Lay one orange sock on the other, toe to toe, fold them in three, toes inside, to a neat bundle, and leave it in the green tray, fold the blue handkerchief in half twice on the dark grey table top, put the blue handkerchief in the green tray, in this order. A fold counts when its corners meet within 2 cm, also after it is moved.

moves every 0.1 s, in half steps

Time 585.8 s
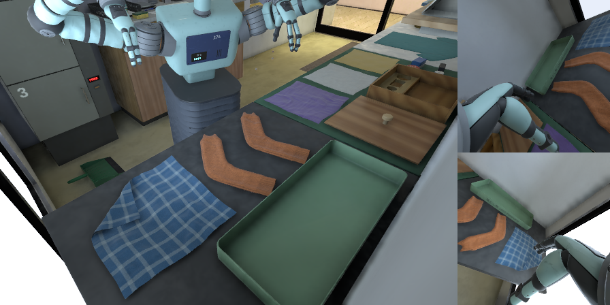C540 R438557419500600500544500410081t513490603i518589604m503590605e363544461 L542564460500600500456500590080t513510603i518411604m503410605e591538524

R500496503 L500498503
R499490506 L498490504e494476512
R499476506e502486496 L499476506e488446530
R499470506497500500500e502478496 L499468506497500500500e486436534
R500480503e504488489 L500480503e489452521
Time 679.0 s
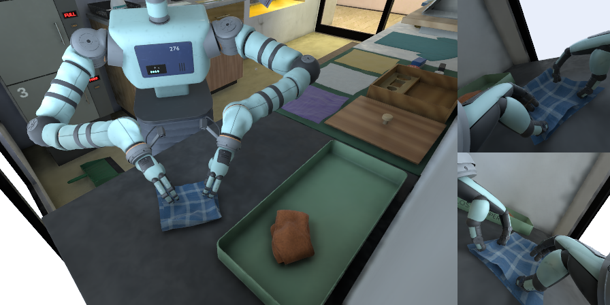C540 R462625361546587484534466412044t515512605i518569605m503568606e363608407 L484626367456589488494510599029t513482604i518439605m503439605e558579444

R479500499t495497500
R479500499t495496500
R480500501t495496500
R480500501e481490502
R480500503t494495499
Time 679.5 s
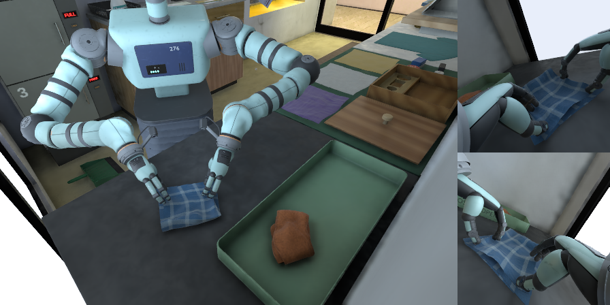C540 R457625360546587484534466412044t515512605i518569605m503568606e358606408 L484626367456589488494510599029t513482604i518439605m503439605e557579444

R480498503
R480498503t494495499
R481496502
R483484501t497497500
R486470501
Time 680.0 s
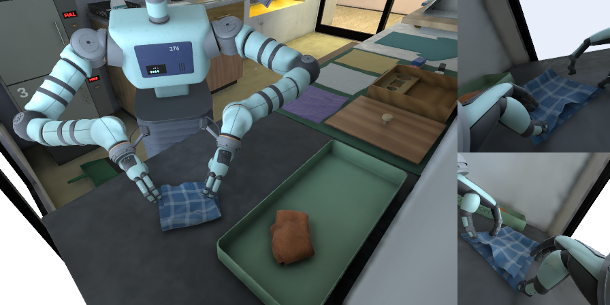C540 R452624361546587484534466412048t509508604i518569605m503568606e353604410 L484626367456589488494510599030t513482604i518439605m503439605e557579444

R490460503t502501500 Lt496502500
R494462502t504503500
R496476501
hold
Lt495503500
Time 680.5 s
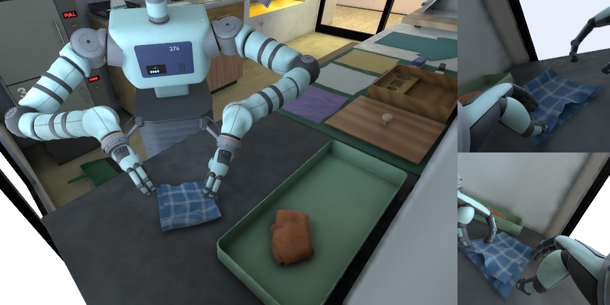C540 R450617361546587484534466412046t512510604i518569605m503568606e351600408 L484626367456589488494510599030t513482604i518439605m503439605e557579444

hold
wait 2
L502494503492500499500
L504486505486500498500
R501498504499502498500 L506482508482500499500
R502500506496502498500 L507482509482498499500t500500501
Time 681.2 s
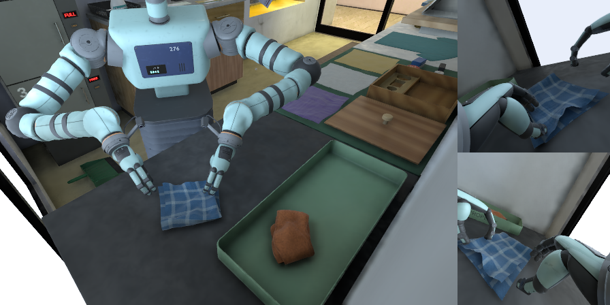C540 R450617361547587483533465412046t512510604i518569605m503568606e351601408 L485624367457588479494521598032t508484604i518439605m503439605e559581447

R505506509490504497500 L510490513482498499500t503498500
R506512511489506496500 L514496514480498498500t504498500
R506512511489508496500 L516498513482496499500
R506512511489508496500 L514500512484496500500t502499500
R505514506492504496500 L507504509489498499500
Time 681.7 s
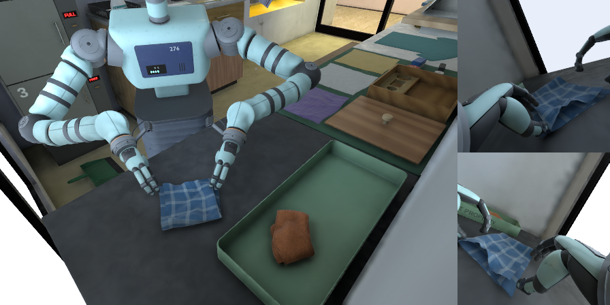C540 R452621363548583472527456415046t512510604i518569605m503568606e353609413 L489623369459584464492536593030t512482605i518439605m503439605e562587454

R502516503496502498500 L502510506
R500518503e502506503 L500514503e497508500
R500516503 L500512500e496506498
L501508502e496506498
Lt498502500e498506497
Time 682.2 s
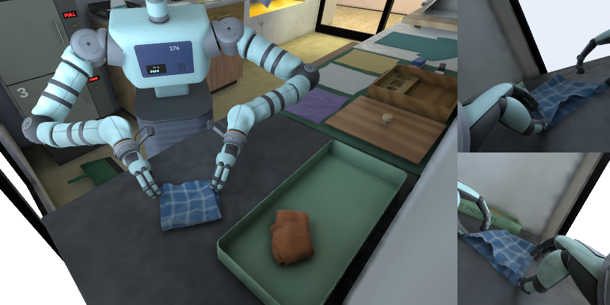C540 R452624363549582471526455415044t513511604i518569605m503568606e353611414 L490626370459583463492537592027t515479604i518439605m503439605e562590455

Lt497503500
Rt500498501 Lt497505500
Lt496505501
R504500499 Lt496506501
R508500501t499497500 Lt495506501
R511500501 Lt495507501
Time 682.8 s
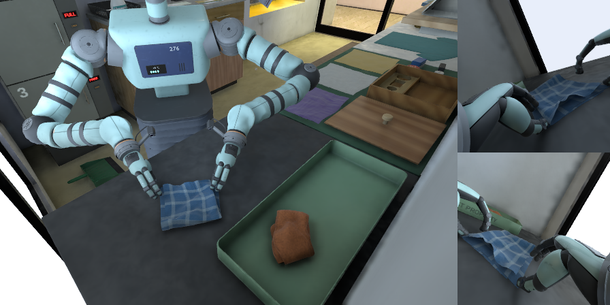C540 R453624363548583471526455415044t513512605i518569605m503568606e354611414 L490626370459583463492537592027t515479604i518439605m503439605e563590455

R511500501t500496500
R510500500 Lt494508501
R510500500t500495500
Lt494508501
L500506500t494509500
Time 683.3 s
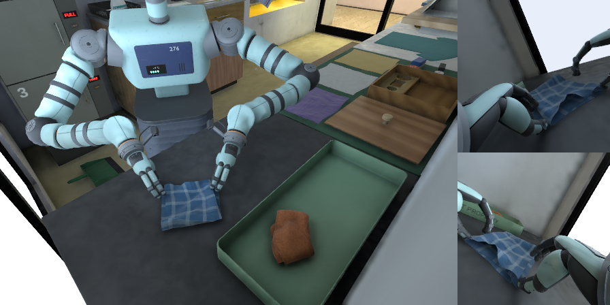C540 R455624363549582471526455415045t513511604i518569605m503568606e356612413 L489626370459583463492537592028t514480604i518439605m503439605e563590455

Lt493509500
Rt500495500
Lt493510501
R504500502 Lt492510501
R510500503 Lt492511501
R512500503t500495500
R510500503
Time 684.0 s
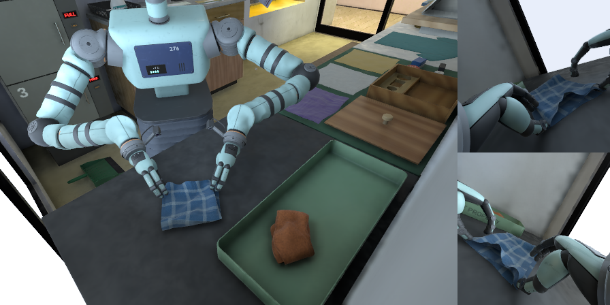C540 R457624364548583471526455415046t512510604i518569605m503568606e358613413 L489625370459583463492537592028t514480604i518439605m503439605e562590455

R507502502 Lt492512500
hold
Lt491512500
Rt501496500
Lt491513500
hold
R497500500
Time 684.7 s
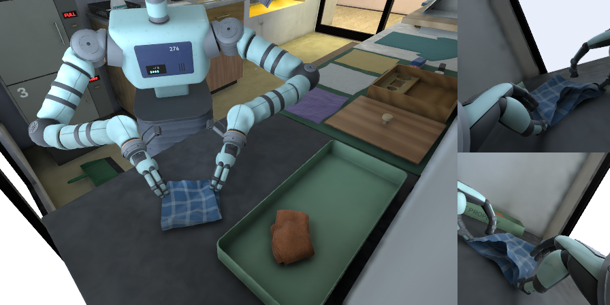C540 R457624364549583471526455415046t513510604i518569605m503568606e358613413 L489625370459583463492537592028t513480604i518439605m503439605e562590455

R492498496 Lt491514500
R488492497
R484486500
R478482502t499500500 Lt490514500
R473480501t499503500
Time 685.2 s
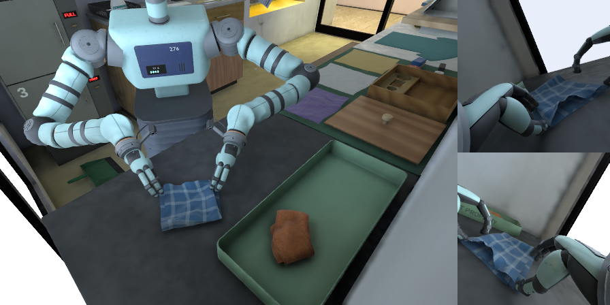C540 R453622363549582471526455415049t514506604i518569605m503568606e354611413 L489625370459583463491537592029t513481604i518439605m503439605e562589455

R473480498 Lt490515499
R476484499
R486490498
Rt500501500
R500496500
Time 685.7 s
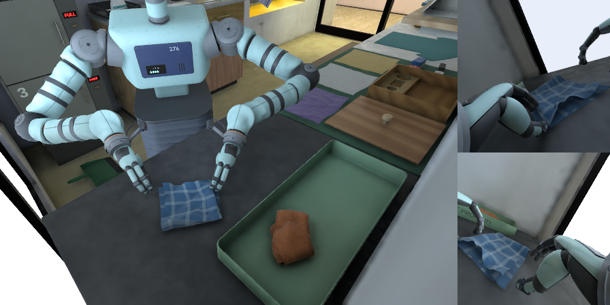C540 R448619363549582471526455415046t513509604i518569605m503568606e350608414 L489625370459583463491537592030t513482604i518439605m503439605e562589455

hold
R501498502 L500506503
L502492503t491514500
Rt500503500i500497500m500497500 L501478504499502498500t496507501i500501500m500503500
R496496501502500503500t500509500i500492500m500491500 L491472502499510493500t502497500i500504500m500505500
R489494499507502505500t500512500i500488500m500488500e494476489 L480470501501522489500t505489500
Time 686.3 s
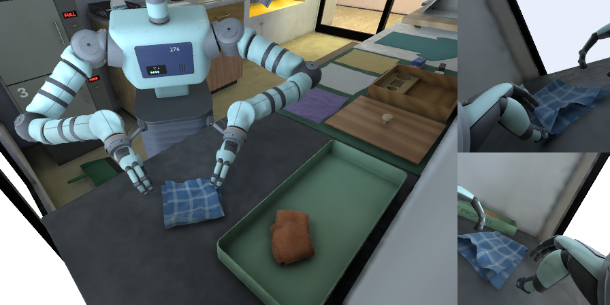C540 R448619362548583472527456415040t513512604i518566605m503565606e349608413 L489622370460584464495537593035t508489605i518440605m503442605e563586454

R483492498511502507500t500502500i500497500m500499500e493472488 L472478500502532483500t505492500i500503500
R480494498512502508500t500505499i500497499m500498499e494474489 L466490499502538480500t502494500i500502500
R482496496512502508500t500501500i500497500m500497500 L465494497504540479500t501499500i500499500
R482496496512502508500t500503500m500495500 L463492496504540479500t501495499i500502500m500502500
R482494496512502508500t500503500i500497500 L463492499504540479500t500498500i500501500m500501500
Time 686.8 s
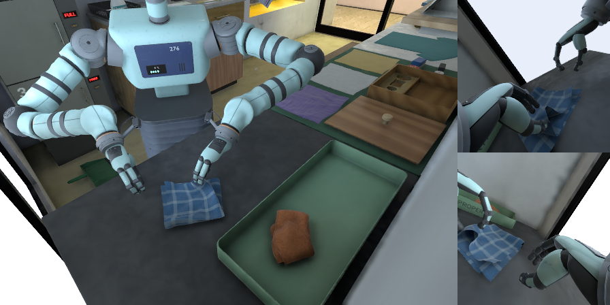C540 R443618361541589480528467410025t513520604i518557605m503557605e347600411 L480620369466592480534532588023t512479604i518443605m503445605e559570444

R482492496512504508500t500502500i500499500 L462494500504540479500t500497500i500501500e453412450
R482492496510504510500t500506499i500496499m500498499 L463494499503540478500t501493499i500503500m500502500e436400448
R482494496512502508500t500499500i499500500m500499500 L465492497503538478500t500499500i500499500m500501500e434416455
R482494496512502508500t500503500i500498500m500498500 L465492497503538478500i500500501m500499500e449468464
R482496496512502508500t500499500i500501500m500501500 L463496499503540478500i500499500e466520470
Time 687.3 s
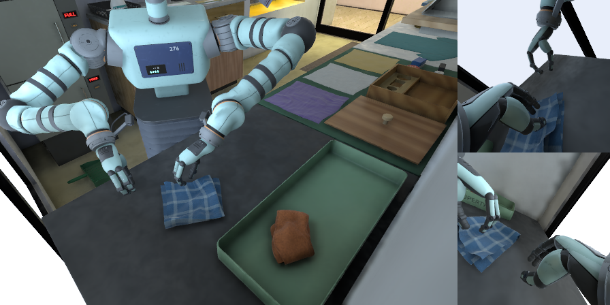C540 R437618360533594489527479406019t513523604i517555605m503555605e346594408 L471619368481598492569519570017t513475604i518444605m503446605e545550433

R483492495512502508500t500502500i500499500m500499500 L461494503504542479500e470538472
R485492497512502508500t500499500i500501500m500501500 L461494503504540479500e461532470
R486494498509502508500 L466496502504536482500e456522471
R486494498508502507500 L471496502502530486500e464520477
L482496504499516493500e479514486
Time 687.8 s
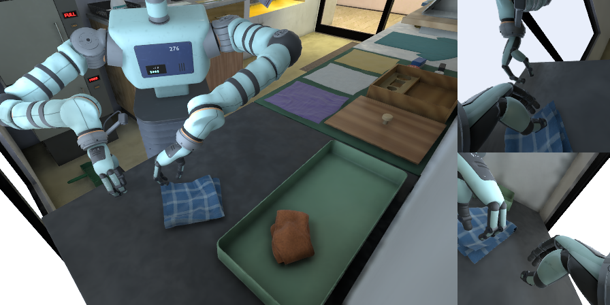C540 R433617359526597498527491404020t513523604i518555605m503555605e345589407 L461618368497600499591503541019t513477604i518445605m503445605e535556426

R498496501 L495496504500504497500
L502496503
hold
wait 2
L501498502
R502498503
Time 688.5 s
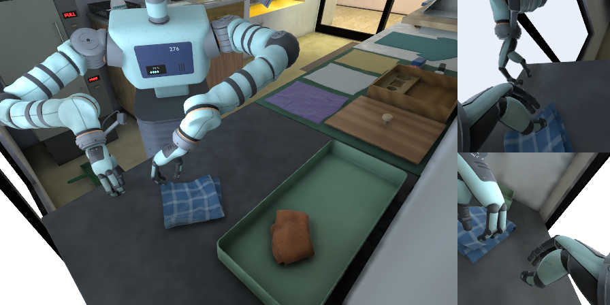C540 R433617359526597498527491404020t513523604i518556605m503555605e345588407 L461618368499600500592501540019t513477604i518445605m503445605e535556425

L502498503
hold
hold
hold
Rt500494500i500507500m500507500 L515494509498488507500t500505500i500495500m500495500
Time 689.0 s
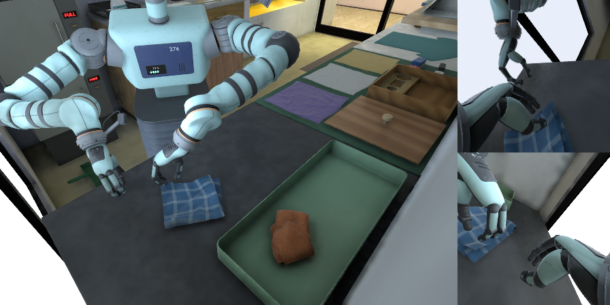C540 R433617359526597498527491404021t513522604i518556605m503556605e345588407 L461618368498600500591502541019t513477604i518444605m503444605e535557425

Rt500493500 L532492518495474517500
L544492526496466524500
R502496503 L549492530495462527500t500502500
R508498504 L544494526494462525500
R514498504501500502500 L535496525493468523500e540488537
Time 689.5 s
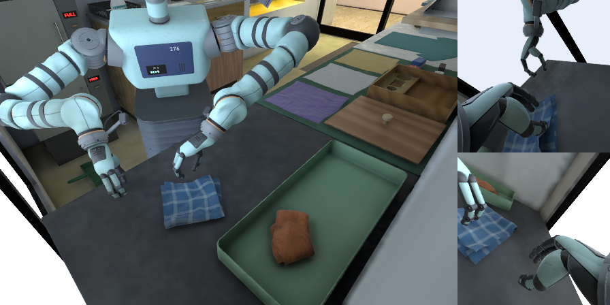C540 R434617359525597498527491404034t513516604i518562605m503562605e346589406 L473617374478597490570523567029t513481604i518440605m503440605e549550436

R519500505 L525500529490470523500
R533502510501502504500 L524506527486468524500
R547502511501502504500 L526508520479464525500
R557502514501500504500 L521510517475464523500
R558504515502500506500 L517510515473466521500
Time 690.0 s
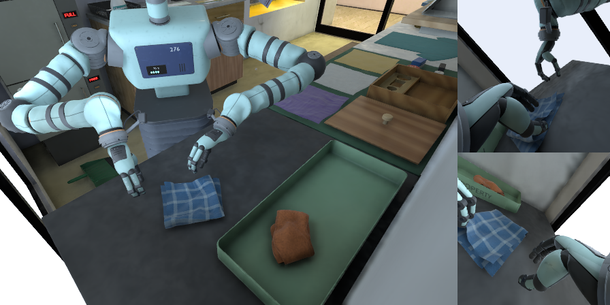C540 R445618362522598499526494404034t513516604i518562605m503562605e356591401 L478619379464587465540548578029t512482604i518440605m503440605e564578452

R558504515502500506500 L514512514473468521500
R557504514502500506500 L511514514475468520500
R551504513 L510514513476470519500
R534502511501500502500 L507508509482478512500
R515498506
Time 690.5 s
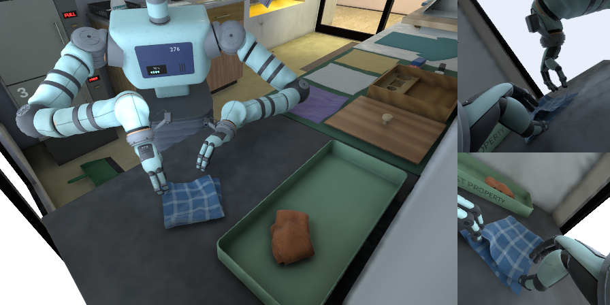C540 R458620365518598501526497404034t513516604i518562605m503562605e370592397 L481621381463572441513567573029t513482604i518440605m503440605e560608468

L498500501
R497498500500500500500
hold
hold
R498496504
R497494502 L497496500
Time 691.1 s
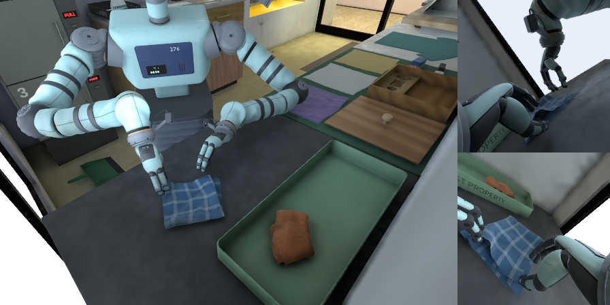C540 R458620365518598502526497404034t513516604i518562605m503562605e371592397 L481622381464572441513567573029t513482604i518440605m503440605e560609469

hold
hold
hold
R498514504500502500500
R497530505
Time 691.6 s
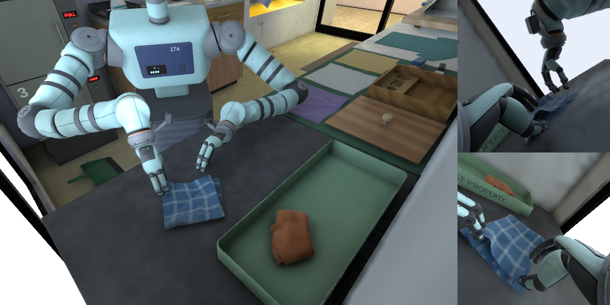C540 R458622365518598501525497403034t513516604i518562605m503562605e371592397 L481621381464572441513567573029t513482604i518440605m503440605e560609468

R498534504500502500500
R500528503
R500516503
hold
hold
Rt500500501 L498498501
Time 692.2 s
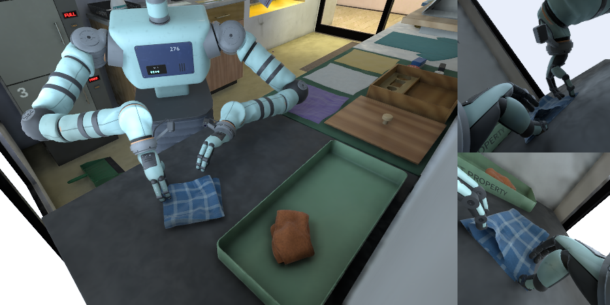C540 R458627365518598501525497403034t513516604i518562605m503562605e371596399 L481621381464572441513567573029t513482604i518440605m503440605e560609468

Rt500502500i500498500m500498500
Rt500504500i500496500m500496500
Rt500505500
Ri500496500m500496500
Rt499504500i500496500m500496500
Rt499504500i500496500m500496501
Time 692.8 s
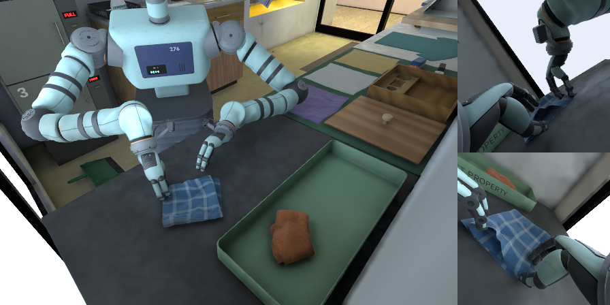C540 R458627365518598501525497403024t513520604i518557605m504557605e371596398 L481621381464572441513567573029t513482604i518440605m503440605e559609468

Rt499504500i500496500m500496501
Rt499504500i500496500m500496500
Rt500504500i500496500m500496500
Rt500505500i500495500m500496500
Ri500495500m500496501
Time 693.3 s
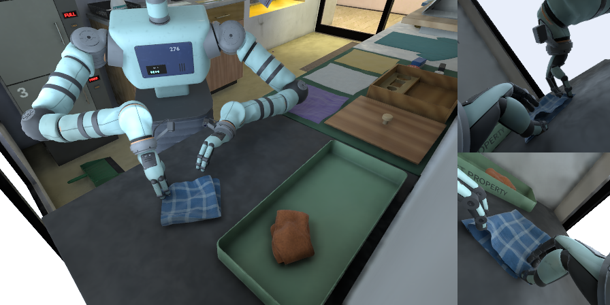C540 R458627365518598501525497403014t513524605i518551605m504552605e371596398 L481621381464572441513567573029t513482604i518440605m503440605e559609468

Rt500505500i500495500m500496501
Rt500506500i500494500m500496501
Rt499506500i500494500m500495500
Rt499507499i500493499m500495500
Rt499507499i500493498m500495500
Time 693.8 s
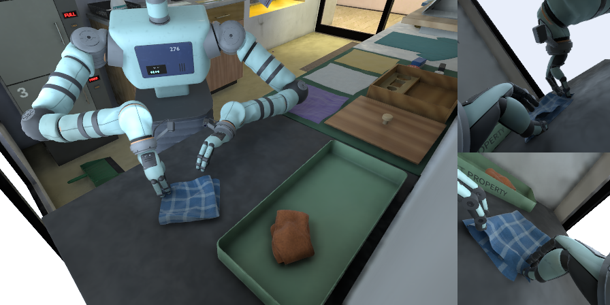C540 R458627365518598501525497403003t513529605i518544606m504545605e371596398 L481621381464572441513567573029t513482604i518440605m503440605e559609468

Rt500507499i500493498m500501500
Rt500502499
hold
Rt500508498i499497499m500498500
Rt500512497i499495498m500496500
Rt501514496i499493497m500496499
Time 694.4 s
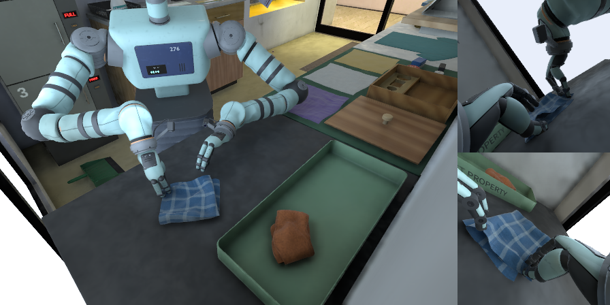C540 R458627365518598501525497403002t513530605i518543606m504546605e371596398 L481621381464572441513567573029t513482604i518440605m503440605e559609468

Ri499493497
hold
hold
L501500492499498498500
L502502480500496497500
L501504476500496497500e492494481
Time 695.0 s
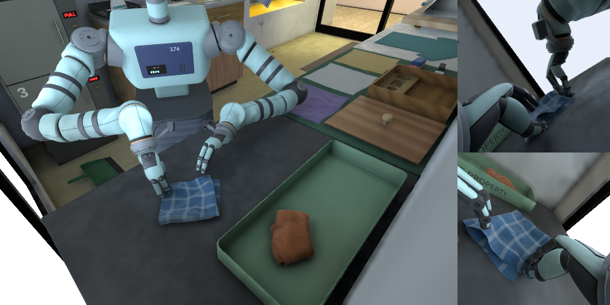C540 R458627365518598501525497403001t513531605i518543606m504546605e371596398 L481622379465572440512567573029t513482604i518440605m503440605e559610467

L500502477499498496500e492494481
L499498480e492498483
L499498480499498498500e492500483
L500498477
L499498480
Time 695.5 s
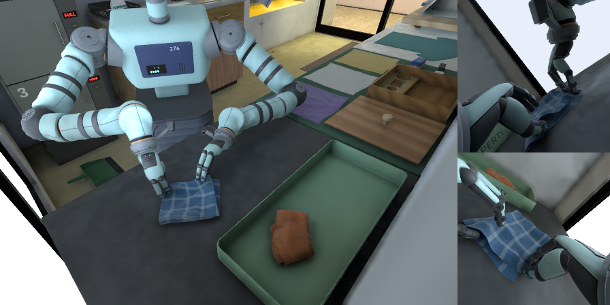C540 R458627365518598501525497403001t513531605i518543606m504546605e371596399 L482623372468572439512567573029t513482604i518440605m503440605e557609463

L498496488
hold
hold
hold
Lt500495500i500504500m500505500
hold
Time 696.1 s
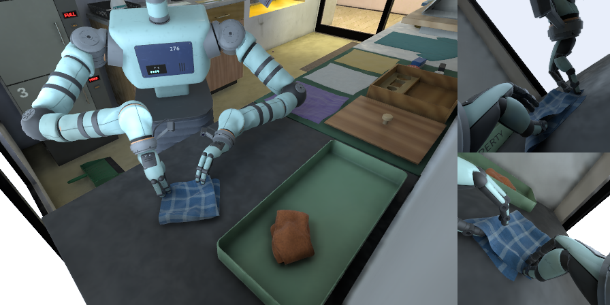C540 R458627365518598501525497403001t513531605i518543606m504546605e371596399 L481623371468572439512567573025t513480604i518441605m503442605e556608461

Lt500495500i500504500m500505500
Lt500496500i500504500m500505500
Lt500496500i500504500m500505500
Lt500496500i500504500m500505500
Lt500496500i500504500m500505500
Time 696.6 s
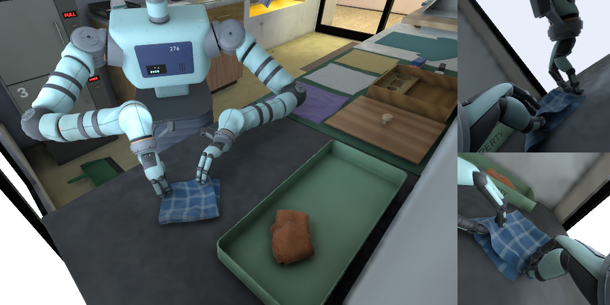C540 R458627365518598501525497403001t513531605i518543606m504546605e371596399 L481623371468572439512567573012t513473604i518447605m503450605e556608461

Lt500496500i500504500m500505500
Lt500496500i500504500m500505500
Lt500496500i500504500m500505500
Lt500495500i500504500m500505500
Lt500495500i500504500m500506500
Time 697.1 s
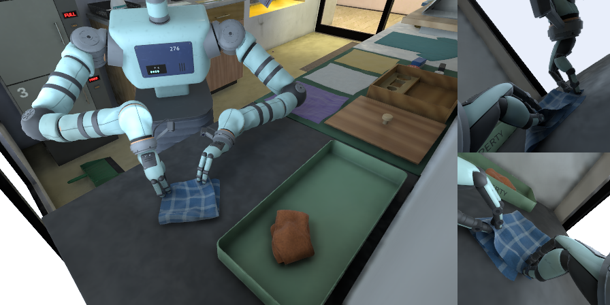C540 R458627365518598501525497403001t513531605i518543606m504546605e371596399 L481623371468572439512567573000t513467605i518453605m503457606e556608461

Lt500495500i500505500m500506500
Lt500495500i500505500
Lt500493499i500506499
Lt500492499i500506498
Lt500493498i499504499m501504498
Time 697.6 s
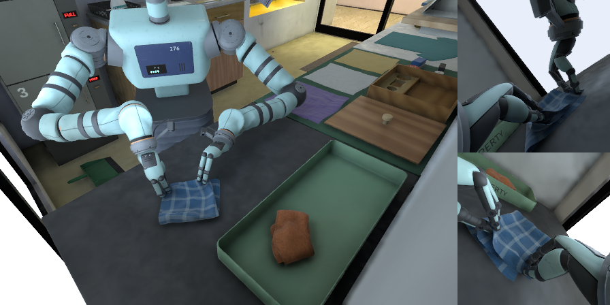C540 R458627365518598501525497403001t513531605i518543606m504546605e371596399 L481623371468572439512567573000t513466606i519456606m503459607e556608461

R500494500 L499490498504500499500t500489496i499506498m501505497
R499474496500502500500 L501474494507500499500t500485495i498510496m501506496
R501454489500502497500 L503458488510500500500
R503442485499502496500 L502448483513500500500
R504436479499500496500 L503444478514500499500
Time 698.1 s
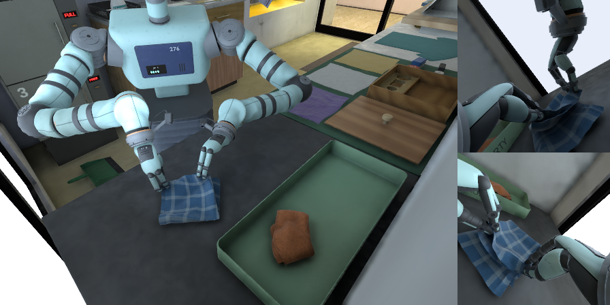C540 R458617362519598501524496403000t513532605i518544606m504544605e372591397 L482614367468578446513560579000t514465606i518456606m503461606e558600456

R503434472498500497500 L505442471514500499500
R505434465496498495500 L507442464516500500500e501424459
R508434458497498492500 L508442458514498502500e495424458
R507434454495498491500 L508438455514498502500e489430460
R507434454494496492500 L507436454514498502500e484436464
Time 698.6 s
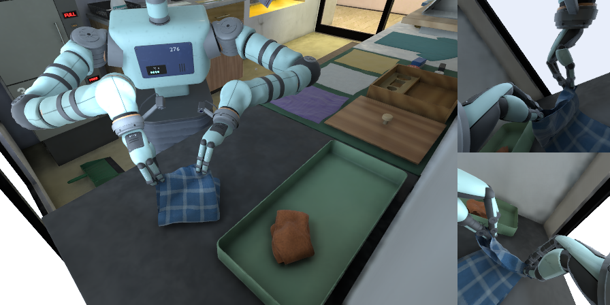C540 R461600350525597499525492404000t513532605i518544606m504544605e375583394 L484599356468584457511549587000t514464606i518456606m504461606e558580445

R507434454492496493500 L507434454511496501500
R505434455494496492500 L508434455511496501500m500505498
R505436455494496492500 L506436457511496501500
R506436452492496493500 L505436455510496503500
R506436452492496493500 L504436453508494501500
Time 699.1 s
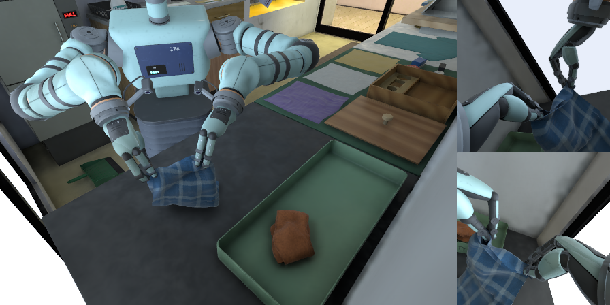C540 R463582336531595494529485405000t513532605i518544606m504544605e380574392 L487581343467588465507539592000t514464605i518456606m503462606e552565437

R506436452492496493500 L505434455508494501500
R504434453492496493500 L505434455508494501500
R505434455492496493500 L505434455506494501500
R505440458492496493500 L505440458506494501500
R504448463492496493500 L504448463506494501500
